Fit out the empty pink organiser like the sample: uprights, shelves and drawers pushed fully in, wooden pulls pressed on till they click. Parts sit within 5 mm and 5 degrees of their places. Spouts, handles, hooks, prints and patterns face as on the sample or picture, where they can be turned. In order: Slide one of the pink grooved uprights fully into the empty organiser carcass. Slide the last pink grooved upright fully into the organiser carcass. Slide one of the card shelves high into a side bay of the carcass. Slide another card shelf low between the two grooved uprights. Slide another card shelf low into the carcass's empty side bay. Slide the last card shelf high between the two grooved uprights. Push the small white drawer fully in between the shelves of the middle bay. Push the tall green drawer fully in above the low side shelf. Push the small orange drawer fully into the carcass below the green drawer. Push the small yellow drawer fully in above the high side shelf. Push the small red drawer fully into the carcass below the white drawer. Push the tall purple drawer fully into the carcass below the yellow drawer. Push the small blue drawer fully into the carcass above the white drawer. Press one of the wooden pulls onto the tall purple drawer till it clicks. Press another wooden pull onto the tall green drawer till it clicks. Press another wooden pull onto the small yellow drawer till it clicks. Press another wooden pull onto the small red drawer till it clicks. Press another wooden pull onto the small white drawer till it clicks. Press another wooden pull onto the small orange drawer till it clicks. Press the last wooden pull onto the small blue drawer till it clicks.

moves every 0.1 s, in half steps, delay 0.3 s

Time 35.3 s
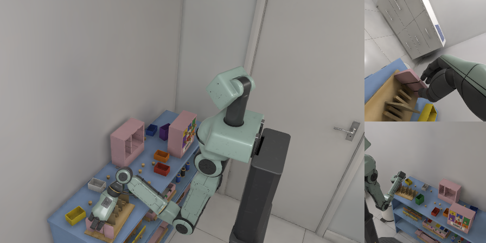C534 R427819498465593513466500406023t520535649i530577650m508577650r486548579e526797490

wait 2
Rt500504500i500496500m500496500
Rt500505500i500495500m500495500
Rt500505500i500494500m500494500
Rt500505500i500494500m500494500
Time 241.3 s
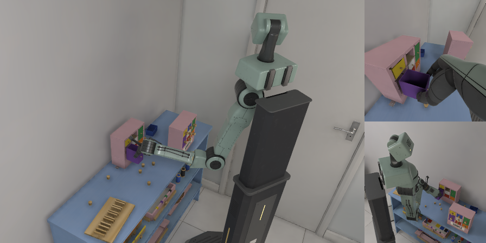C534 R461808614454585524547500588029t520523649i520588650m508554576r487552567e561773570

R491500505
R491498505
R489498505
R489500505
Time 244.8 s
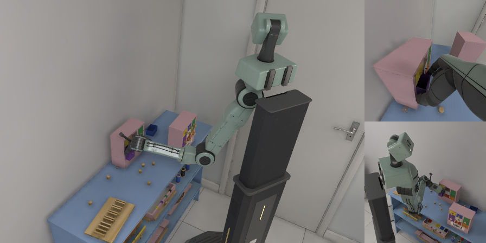C534 R448807620454585525548500588040t519516649i519596650m508553580r487551571e548768572

Rm500499505r500498505
hold
hold
hold
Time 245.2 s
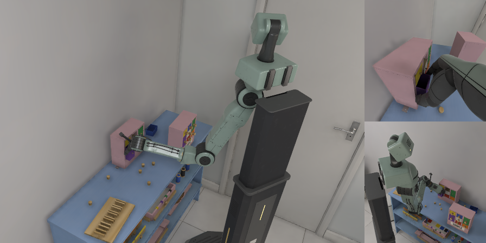C534 R448807620454585525548500588040t519515649i519596650m508552588r487549578e548768572

R502500498
R508500497
R515500492
R526500486
R529504478
R520516473
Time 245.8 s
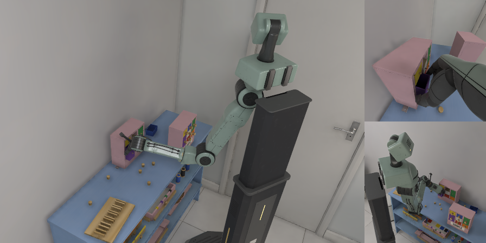C534 R449807620454585525548500588040t519515649i519596650m508552589r487548580e550769572

R506526471
R496532469
R488532472
R481530475
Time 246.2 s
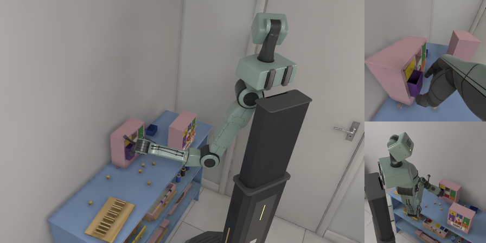C534 R454810615454585525548500588040t519516649i519596650m508552589r487548580e555771570

R476524484
R474512496
R475504508
R474500512
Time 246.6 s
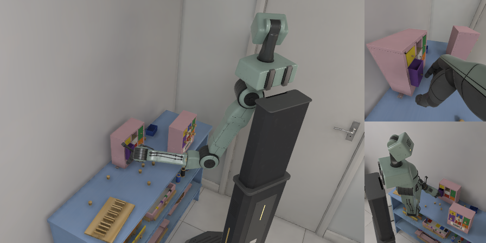C534 R451817609454585526548500588040t519516649i519596650m508552589r487548580e551769569

R476500513
R478498511
R484498510
R489498506
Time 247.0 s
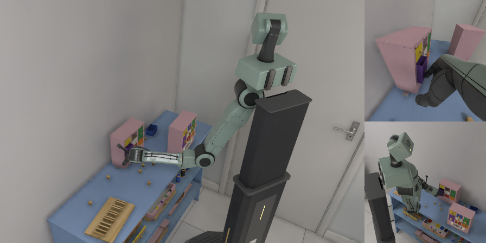C534 R445818610454585525548500588040t519516649i519597650m508552589r487548580e545767569

R493500503
hold
Ri501500500
hold
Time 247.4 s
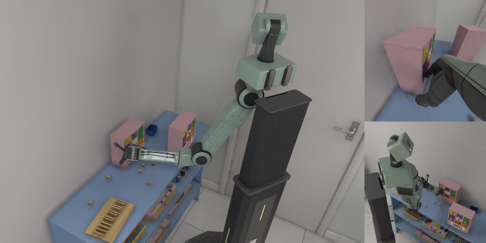C534 R442818612454585525548500588040t519516649i519597650m508552589r487548580e542766570

hold
R504500499t500498500i501502500
R513500494i501503500
R528500486
R537500479500498500500
R542508474497488495500i499500500
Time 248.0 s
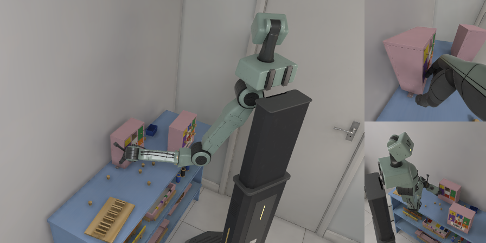C534 R442818612454585525548500588041t519515649i520598650m508552589r487548580e544767569

R542516472494476489500
R540516475492470485500
R533512481492468485500
R530504488494468485500
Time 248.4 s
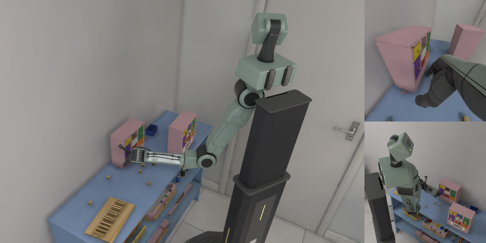C534 R451819607455587521542500591043t519514649i520599650m508552589r487548580e555771569

R531496498494468485500
R528486514494468483500
R524476532496468483500
R516466555496470483500
